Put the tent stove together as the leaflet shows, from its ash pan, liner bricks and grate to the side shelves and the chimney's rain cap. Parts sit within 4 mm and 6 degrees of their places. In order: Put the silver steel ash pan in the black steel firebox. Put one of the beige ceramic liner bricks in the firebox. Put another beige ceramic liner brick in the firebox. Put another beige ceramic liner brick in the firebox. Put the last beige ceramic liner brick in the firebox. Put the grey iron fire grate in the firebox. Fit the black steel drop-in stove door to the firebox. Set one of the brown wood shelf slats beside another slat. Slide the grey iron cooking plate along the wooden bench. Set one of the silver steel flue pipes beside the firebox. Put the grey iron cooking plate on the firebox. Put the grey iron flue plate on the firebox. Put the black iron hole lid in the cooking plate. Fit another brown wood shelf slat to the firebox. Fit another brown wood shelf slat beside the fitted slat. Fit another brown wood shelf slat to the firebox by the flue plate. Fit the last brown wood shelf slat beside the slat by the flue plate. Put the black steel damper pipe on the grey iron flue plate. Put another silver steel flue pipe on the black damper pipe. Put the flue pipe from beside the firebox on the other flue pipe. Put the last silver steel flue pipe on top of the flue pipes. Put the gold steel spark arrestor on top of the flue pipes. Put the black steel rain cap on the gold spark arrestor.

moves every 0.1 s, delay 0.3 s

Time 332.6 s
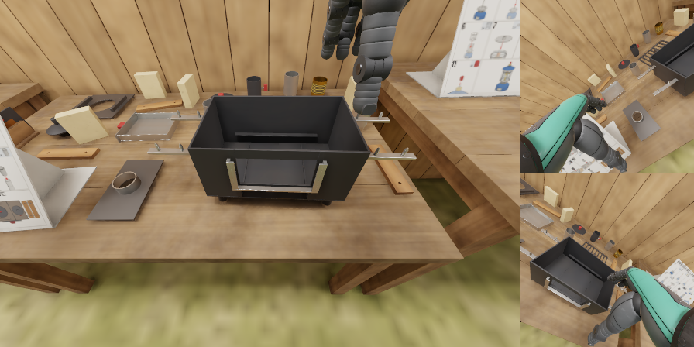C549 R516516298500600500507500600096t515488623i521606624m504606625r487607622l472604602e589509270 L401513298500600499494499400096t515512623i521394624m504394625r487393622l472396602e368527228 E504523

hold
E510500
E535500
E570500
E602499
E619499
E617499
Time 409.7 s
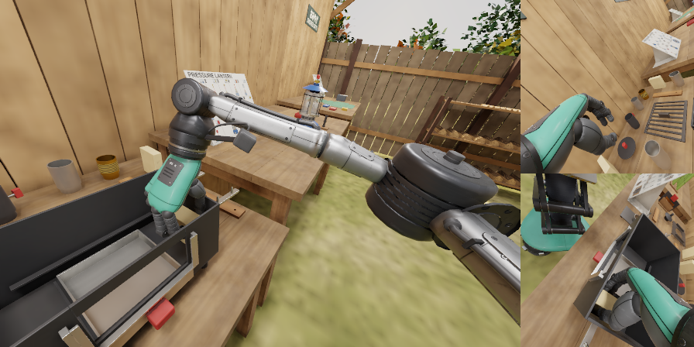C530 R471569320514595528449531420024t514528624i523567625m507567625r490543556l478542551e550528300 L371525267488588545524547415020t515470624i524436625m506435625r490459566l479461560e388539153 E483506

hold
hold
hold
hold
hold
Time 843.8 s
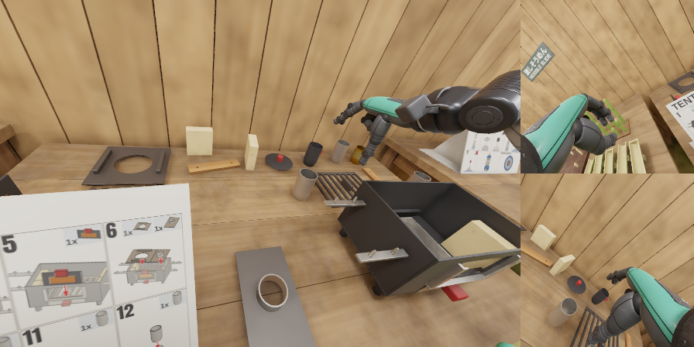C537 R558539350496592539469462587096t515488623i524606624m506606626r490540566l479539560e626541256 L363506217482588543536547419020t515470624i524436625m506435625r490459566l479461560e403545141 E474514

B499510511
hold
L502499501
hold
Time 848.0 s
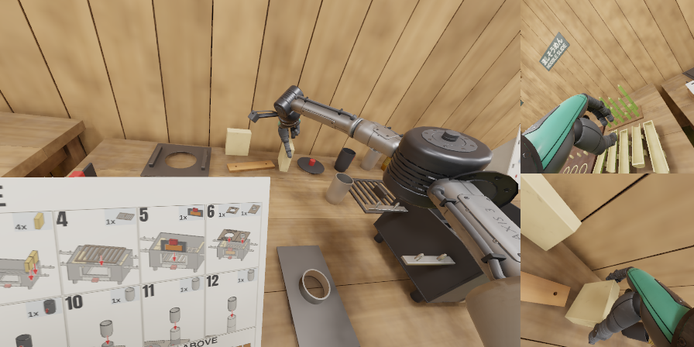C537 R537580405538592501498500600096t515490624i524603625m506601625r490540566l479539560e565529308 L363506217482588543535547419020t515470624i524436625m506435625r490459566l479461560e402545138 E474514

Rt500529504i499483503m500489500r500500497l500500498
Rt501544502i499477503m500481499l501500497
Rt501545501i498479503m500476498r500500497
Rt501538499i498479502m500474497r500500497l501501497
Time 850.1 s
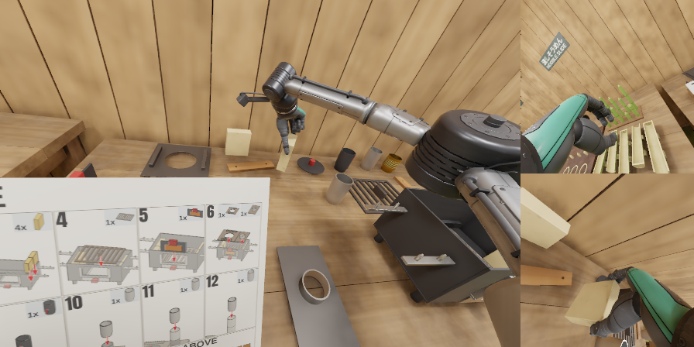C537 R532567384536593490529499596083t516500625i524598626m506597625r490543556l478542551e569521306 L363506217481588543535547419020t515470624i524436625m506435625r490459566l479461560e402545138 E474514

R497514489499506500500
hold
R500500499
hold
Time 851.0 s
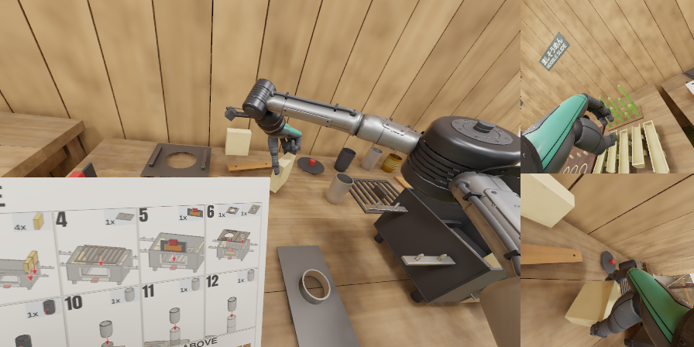C537 R528575368533592481550499586083t515500625i524598626m506597625r490543556l478542551e569524306 L363506217481588543535547419020t515470624i524436625m506435625r490459566l479461560e402545138 E474514

R499507499
R500504500
R500502500
hold
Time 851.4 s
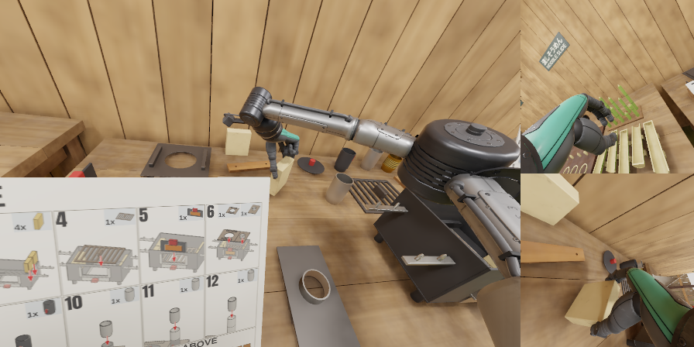C537 R528579368535592483550497586083t515499625i524598626m506597625r490543556l478542551e568525307 L363506217482588543535547419020t515470624i524436625m506435625r490459566l479461560e402545138 E474514

R500500499
Rt501535500
hold
Rt501526501i498484502m500481499
Rt500509501i499495501m500493500
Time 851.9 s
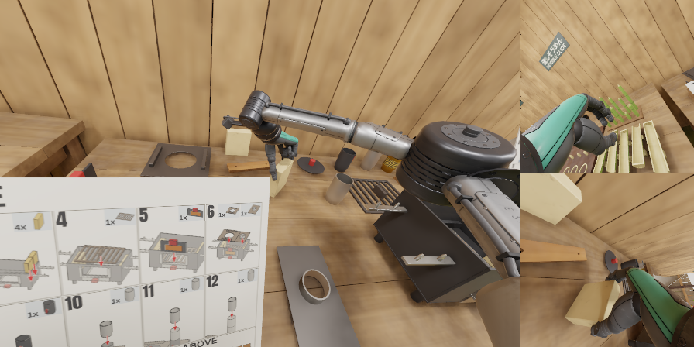C537 R527580368535592483550497586083t514500625i524598626m506597625r490543556l478542551e568526307 L363506217482588543535547419020t515470624i524436625m506435625r490459566l479461560e402545138 E474514

Rt500499500i500501500m500501500
Rm500501500
Ri500501500m500501500
R500495500
R500490500
R500482500
R500477500m501499500e500488498
R500470500i499499501
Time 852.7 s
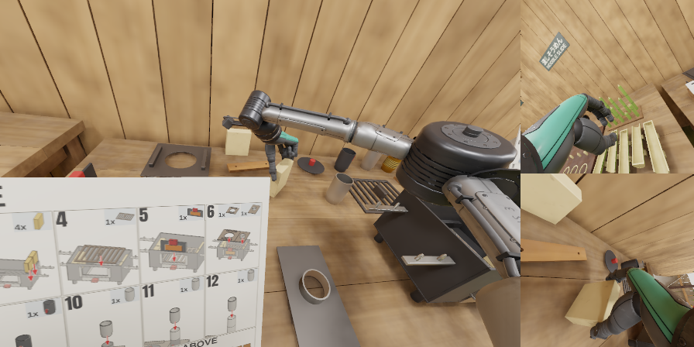C537 R527580368535592482550497586089t514496625i525601625m506600626r490543556l478542551e568526307 L363506217482588543535547419020t515470624i524436625m506435625r490459566l479461560e402545138 E474514

R500468499500499500500
R500478499500493502500t500498500i500499500m500501500r500500503l501498503
R501491499500486504500t500497500r500499504l501497505
R501500498499478506500t501497499i500501499r500498507l500499503
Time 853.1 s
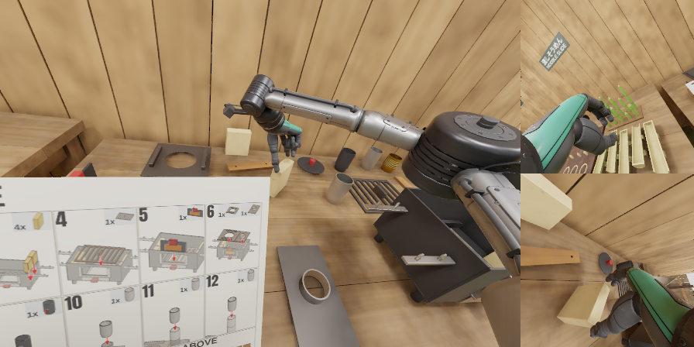C537 R527571368535592483550497586087t514498625i524600626m506599626r490543556l478542551e568521306 L363505217481588543535547419020t515470624i524436625m506435625r490459566l479461560e402545138 E474514

R501501497498473508500m500501500r500499504l500499505
R501502497497470509500t501498500r500501503e538505485
R501502498496469509500r500500502l501499504
R500502498495469509500t500499500
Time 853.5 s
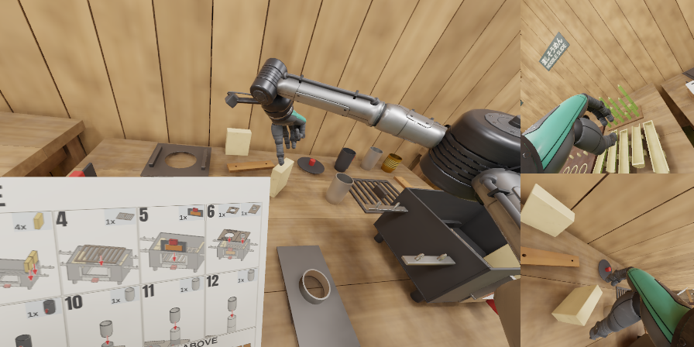C537 R527565368533594489534499594089t514495625i524599626m506600626r490541560l478540555e575520304 L363506217482588543535547419020t515470624i524436625m506435625r490459566l479461560e402545138 E474514

R500502499495471508500r500499502
R501501499495475507500
R501501500496480505500
R500500500497489503500r500499501
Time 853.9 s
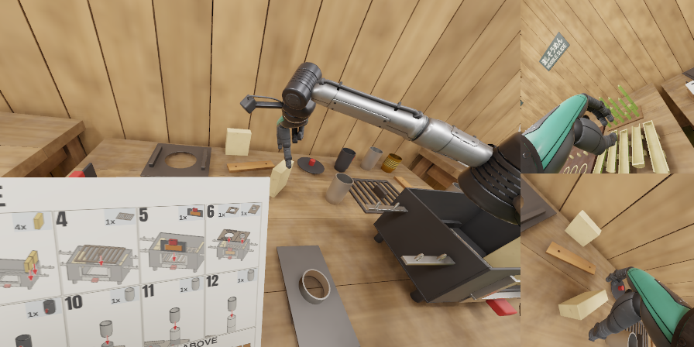C537 R527566367525597497491506599092t515493625i524600625m506600626r490541564l479539559e589523298 L363506217482588543535547419020t515470624i524436625m506435625r490459566l479461560e402545138 E474514

R500500500
hold
hold
R500496499 L501497499
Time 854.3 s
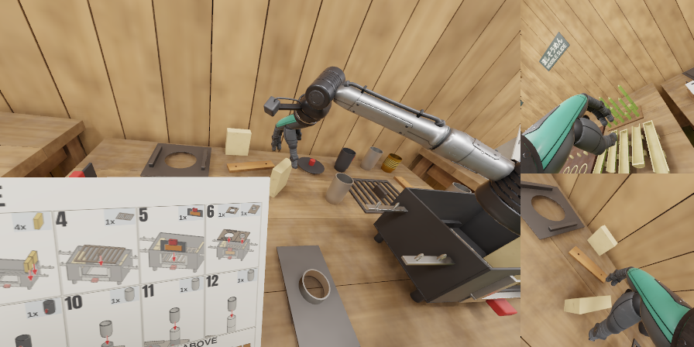C537 R527567367519598498463509592092t515493624i524600625m506600626r490540565l479539559e595525295 L363505217482588543535547419020t515470624i524436625m506435625r490459566l479461560e402545138 E474514

R500488499501500501500e500499499 L501490498501500500500e491500509
R500478499e499499498 L501481496e485496515
R500470499e496494498 L501472496501500501500e485487515
R500471498e494490497 L501471497e489481511
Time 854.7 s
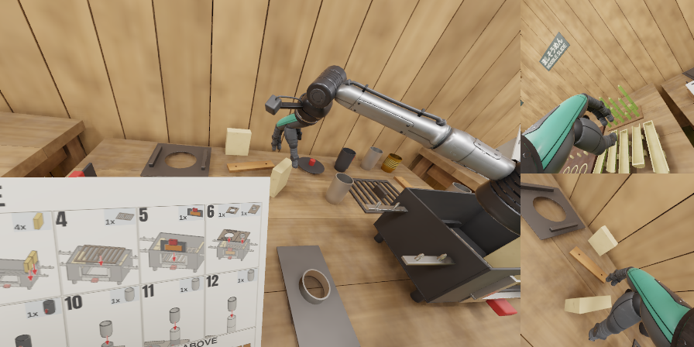C537 R527566367518598497463509592092t515493624i524600625m506600626r490540566l479539559e595525295 L363505217482588543536547419020t515470624i524436625m506435625r490459566l479461560e402545138 E474514

R501476499e495487496 L501475499e493479507
R500478500e495486496 L500477501e496479504
R499481500e495487496 L500480502e498480503
R499481500e494487496 L500481501e498481503
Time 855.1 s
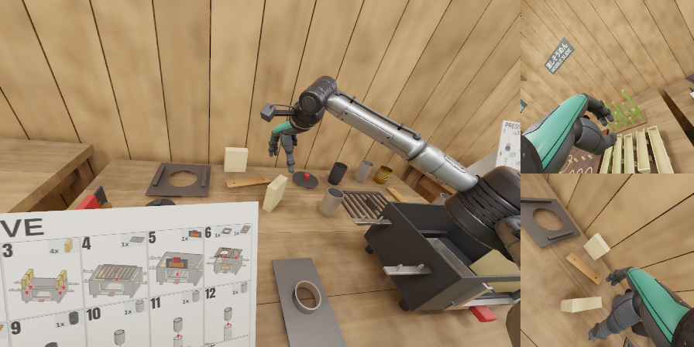C533 R523567373518598499462508592092t515493624i524600625m506600626r490540566l479539559e590536301 L361507220481588544536548420020t515470624i524436625m506435625r490459566l479461560e394554149 E474514

R500482501e494488496 L500481501e498482504
R500483501e493491496 L499482501e497483505
R499488501e491496496 L499485502499500500500e498485507
Re491499495 L499492503e500491507
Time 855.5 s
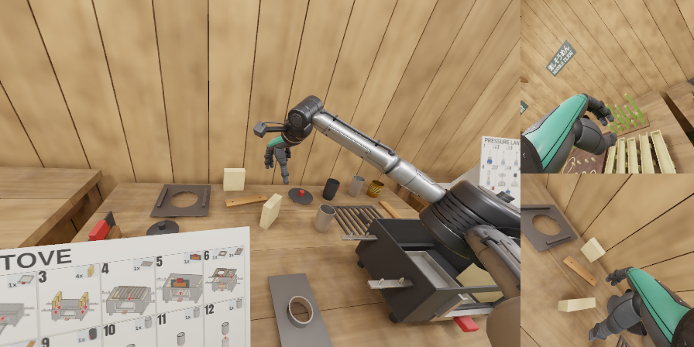C530 R519571379518598498461508592092t515493624i524600625m506600626r490540566l479539559e585543306 L359511226480588544537548420020t515470624i524436625m506435625r490459566l479461560e391558156 E474514

R500501500499500499500 L499498502e500498507
hold
hold
L500498501
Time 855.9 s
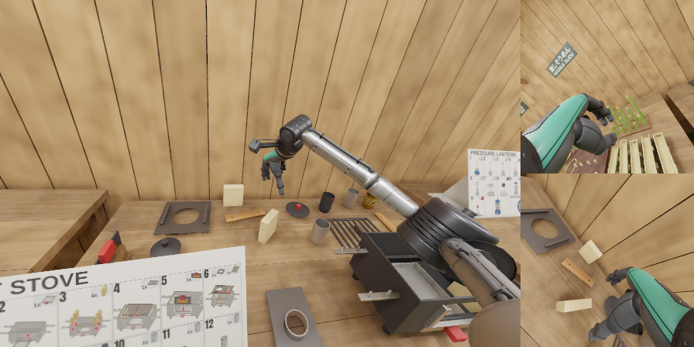C528 R516578385518598498461509592092t515493624i524600625m506600626r490540566l479539559e579552310 L356518231480588543537547420020t515470624i524436625m506435625r490459566l479461560e388564163 E474514

hold
R501502499500496501500 L501499499500500499500
R500509499498491502500 L500499499
R500519500496484503500
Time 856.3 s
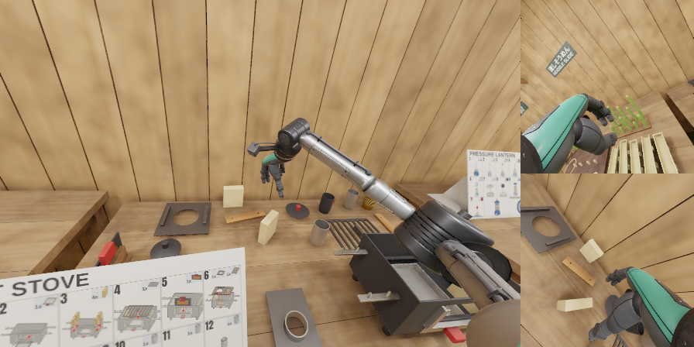C528 R516579385519598497461510591092t515493624i524600625m506600626r490540566l479539559e578552310 L356518231480588543537547420020t515470624i524436625m506435625r490459566l479461560e389564163 E474514

R500526500494478504500
R501531500493474504500
R501532500493473504500
R500528500494476503500
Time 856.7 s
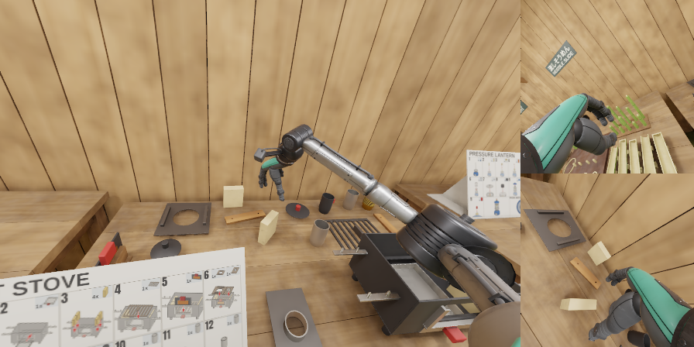C528 R516585385517599497446512583092t515493624i524600625m506600626r490540566l479539559e579554309 L356518231481589542538547420020t515470624i524436625m506435625r490459566l479461560e388564164 E474514

R499523499495480502500
R499515499496486501500
hold
R500500500
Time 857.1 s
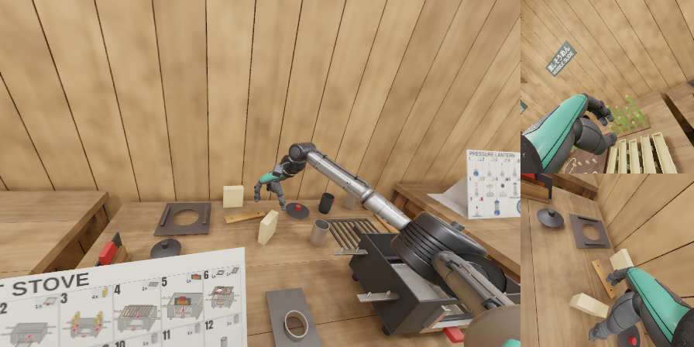C528 R516597385514599493420516558092t515493624i524600625m506600626r490540566l479539559e578558309 L356518231481588542538547420020t515470624i524436625m506435625r490459566l479461560e388564164 E474514

hold
hold
R501502500t500505500i500494500m500495500
R502505499t500511500i500488500m500489500
R502507499t500511500i500488500m500489500
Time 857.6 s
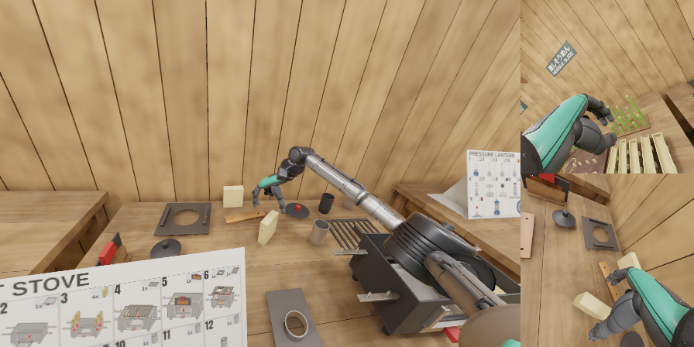C528 R516600385514599492415516550092t515493624i524600625m506600626r490540566l479539559e576559310 L356518231481588542538547420020t515470624i524436625m506435625r490459566l479461560e388564164 E474514

R502507499500501500500t500510500i500488500m500488500
R502507499t500511500i500488500m500488500
R502507499t500511500i500495500m500490500
R501506499i500495500
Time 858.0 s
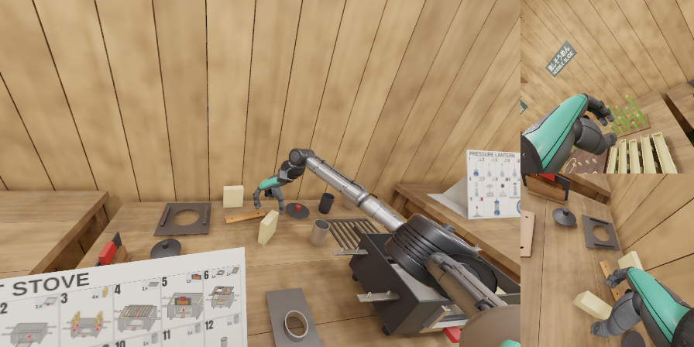C528 R516602384514599492415517550072t515503625i524589625m506591626r490540566l479539559e576560309 L356518231481588542538547420020t515470624i524436625m506435625r490459566l479461560e388564164 E474514

R501508499499501500500t500502500
R501516499t500499500i500499500m500499500
R501524500t500506499i500496500m500496499r500501499l500500499
R500524500t500502500i500499500m500499500r499500500l500500501
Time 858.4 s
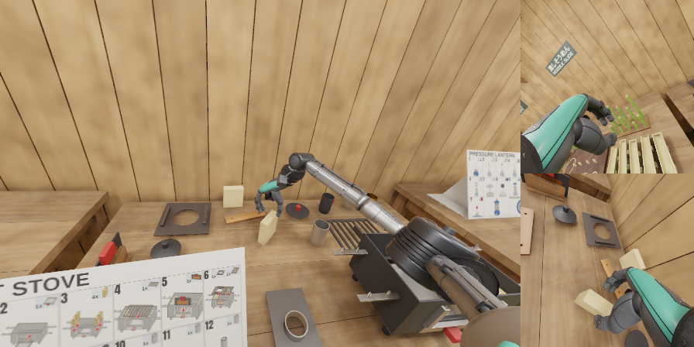C528 R517605384514599491416517551049t515515625i524580625m506579626r490540566l479539559e577561308 L356518231481588542538547420020t515470624i524436625m506435625r490459566l479461560e388564164 E474514

R500517500
R500509499r500500501l500500501
Rt500499500i500501500m500501500
hold
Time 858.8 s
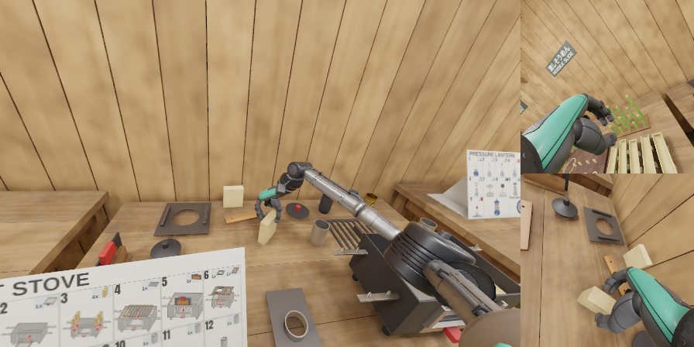C528 R517613384514598490416517552043t515518624i524576625m506576625r490540565l479539559e576564308 L356518231481588542538547420020t515470624i524436625m506435625r490459566l479461560e388564164 E474514

hold
Rt500505500i500495500m500495500
R500499500
Rt500505500i500495500m500495500
Rt500505500i500495500m500495500
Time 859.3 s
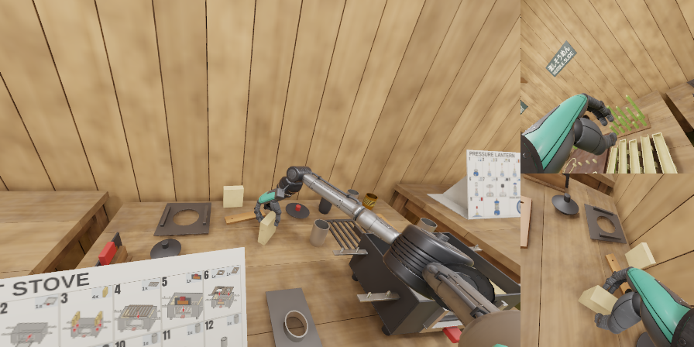C528 R517615384514599490416517552046t515517625i524577625m506577625r490540566l479539560e576564308 L356518231481588542538547420020t515470624i524436625m506435625r490459566l479461560e388564164 E474514

Rt500505500i500495500m500495500
Rt500505500i500495500m500495500
Rt500505500i500494500m500494500
Rt500508498i499496499m500496498r500500499l500500499
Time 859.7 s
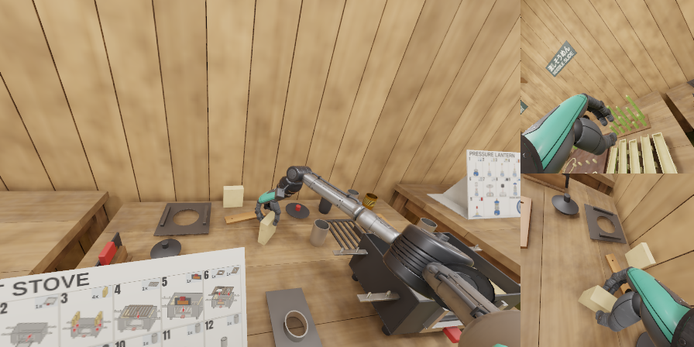C528 R517615384514599490416517552034t515522625i524571625m506571626r490540566l479539560e576564308 L356518231481588542538547420020t515470624i524436625m506435625r490459566l479461560e388564164 E474514

Rt502523493i498490497m499490496r500500497l501500498
Rt504536485i498484494m499485493l501500497
Rt504538483i498481493m499482492r500500497
Rt504538483i497479492m499480491r500500497l501500497
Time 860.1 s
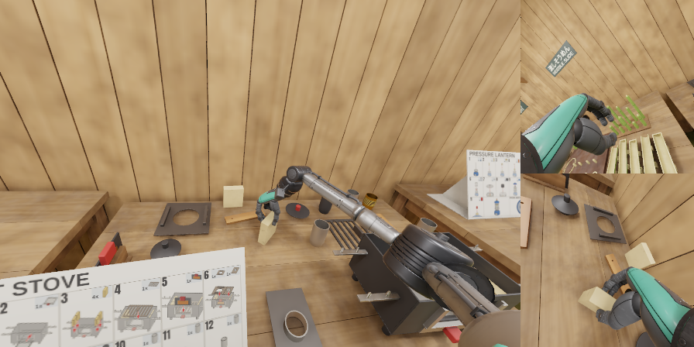C528 R517615384514599490416517552028t515524625i524567626m506567626r490540566l478539560e576564308 L356518231481588542538547420020t515470624i524436625m506435625r490459566l479461560e388564164 E474514

Rt504537484i497479493r500500497
Rr500500497l501501498
Rr500500497l500500498
R500499500
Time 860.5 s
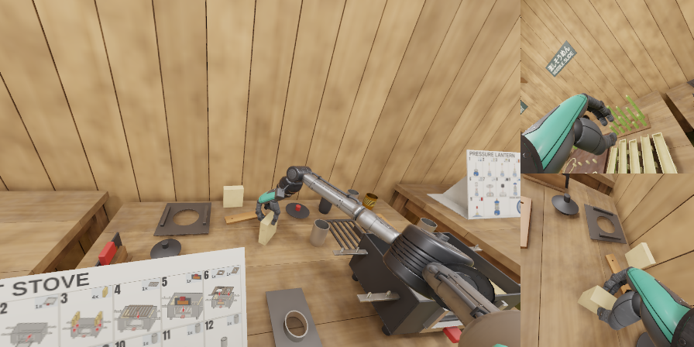C528 R517615384514599490416517552024t515528624i524567625m506567625r490540562l479539557e576564307 L356518231481588542538547420020t515470624i524436625m506435625r490459566l479461560e388564164 E474514

R500497500r500501497l500500498
R500494500
R500489500
R500482500r499501499l500501499
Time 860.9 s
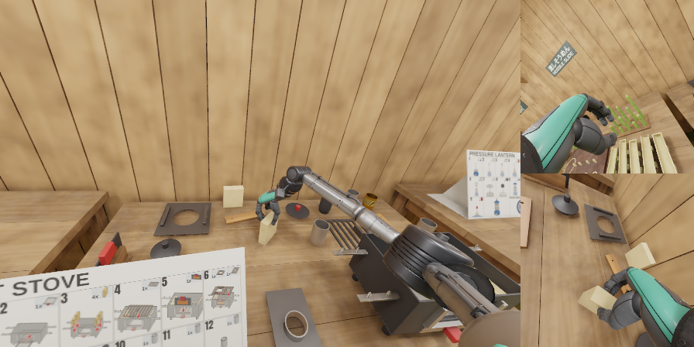C528 R517615384514599490416517552024t515528624i523567625m505567625r491540559l479539554e576564308 L356518231481588542538547420020t515470624i524436625m506435625r490459566l479461560e388564164 E474514

R498476498500499499500
R494472495500496499500
R487470488500493499500r500501499l500501499
R479467481500489499500
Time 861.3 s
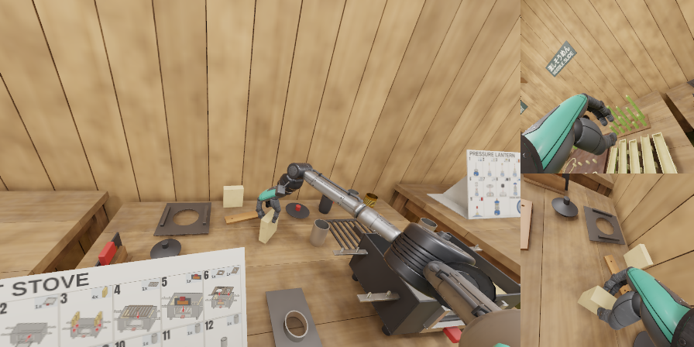C528 R517611384514598490416517552024t515528624i523567625m505567625r490541557l479540552e576563308 L356518231481589542538547420020t515470624i524436625m506435625r490459566l479461560e388564164 E474514

R470466473499486498500
R464465467499483498500
R459466464499481498500e483490509
R458467462499480497500e479489510
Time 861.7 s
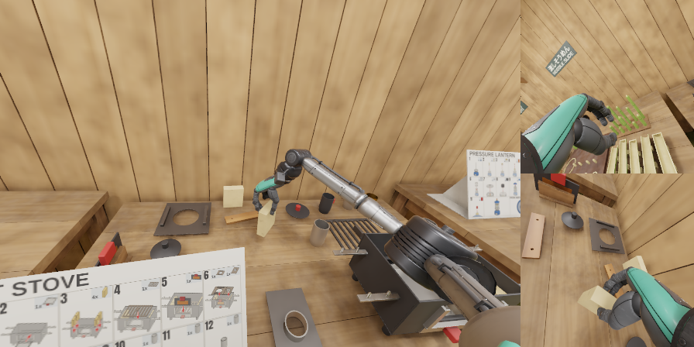C528 R512600379516598492412518544024t515528624i523567625m505567625r490542556l478541551e576560309 L356518231481588542537547420020t515470624i524436625m506435625r490459566l479461560e388564164 E474514

R457467461499480497500e474489510
R457467461499480497500e469489509
R457467462500480498500e467488508
R458468461500480498500e464487507
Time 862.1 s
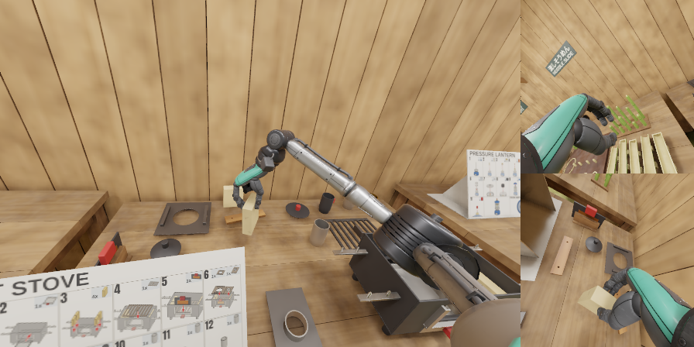C528 R497586365521598496404522520024t515528624i523567625m505567625r490542556l478541551e569556312 L356517231481589542538547420020t515470624i524436625m506435625r490459566l479461560e388563164 E474514

R458468461500480498500e462485505
R458468461500480497500
R458468461500480497500
R458469462500481498500
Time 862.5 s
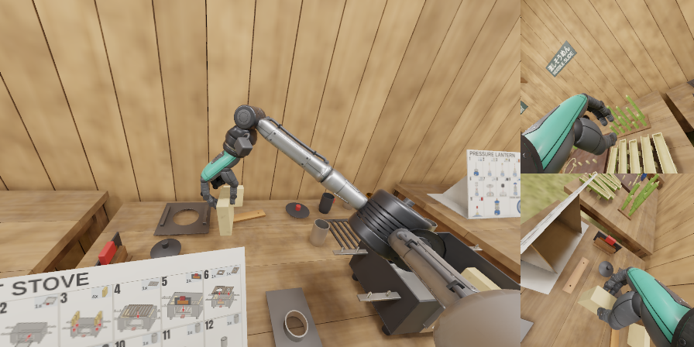C528 R479573350525597503404525492024t515528624i523567625m505567625r490542556l478541551e556552316 L356518231481588542538547420020t515470624i524436625m506435625r490459566l479461560e388563164 E474514

R460472463501482499500
R464478466501483498500e462480492
R470488471501485498500e472480492
R476500477501488499500t503537483i497478492r500501500l500501500e482484494
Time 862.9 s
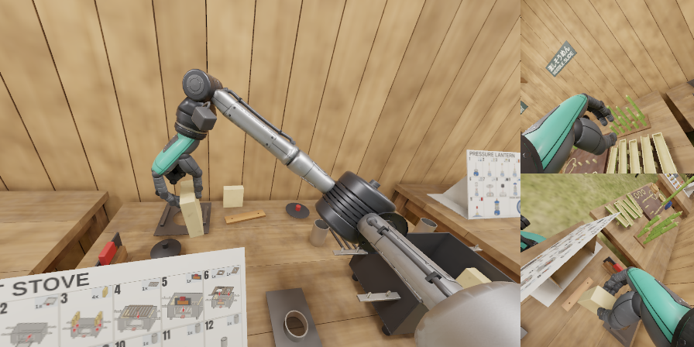C528 R462560335527596510411529465024t515528624i523567625m505567625r490542556l478541551e538544316 L356518231481589542538547420020t515470624i524436625m506435625r490459566l479461560e388564164 E474514

R484506485500492500500e491492496
hold
R499500498
hold
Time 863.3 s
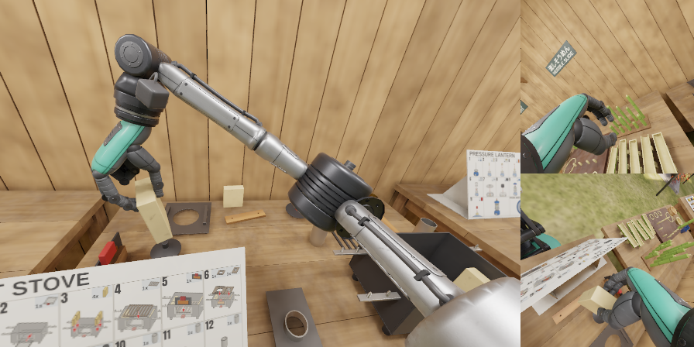C528 R449555323526595518421532448024t515528624i523567625m505567625r490542556l478541551e526537313 L356518231481588542538547420020t515470624i524436625m506435625r490459566l479461560e388564164 E474514

hold
R500499500
hold
R500499500501500500500 B499494495
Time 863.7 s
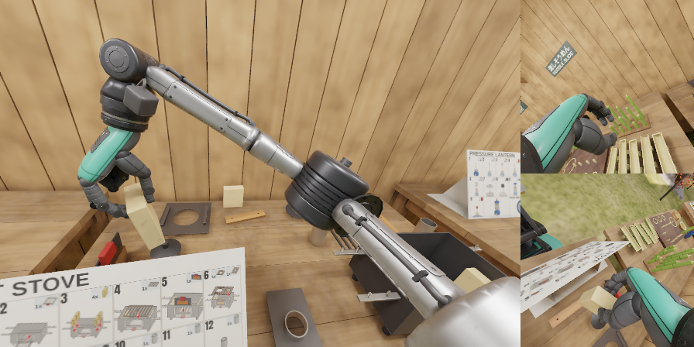C528 R447557321526595518423531445024t514528624i522567625m505567625r490543556l478542551e525536312 L356518231481589542538547420020t515470624i524436625m506435625r490459566l479461560e388564164 E474514

B498483485
B496470473
B494459462
B492449454
L504498500 B491442448
